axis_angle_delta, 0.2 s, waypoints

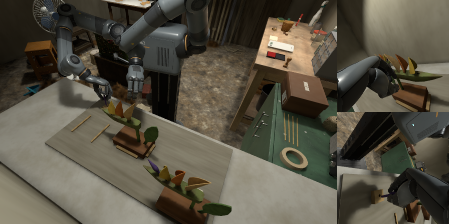R 367 -202 94, 29 19 -94, -54 84 0, 6, tips 16 35 124, 24 56 125, 6 58 124, -13 41 59. L 437 3 217, 49 2 -87, -73 -54 -42, 15, tips 17 -31 123, 25 -62 125, 6 -62 124, -13 -40 67. Base. Camera 935 305 691, -68 -18 -71, -29 96 4

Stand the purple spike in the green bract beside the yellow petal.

right position: 0.0 0.0 0.4; rotation: 0.16 -0.06 0.98 0.4; gripper: 0.0; thumb: 0.2 1.0 -0.3; index: -0.1 -0.6 -0.2; middle: 0.0 -0.3 -0.2; ring: 0.0 0.1 -0.2
left position: 0.0 0.0 0.0; gripper: 1.5; thumb: 0.0 0.0 0.0; index: 0.0 0.0 0.0; middle: 0.0 0.0 0.0; ring: 0.0 0.0 0.0
base: 0.0 0.0 0.0
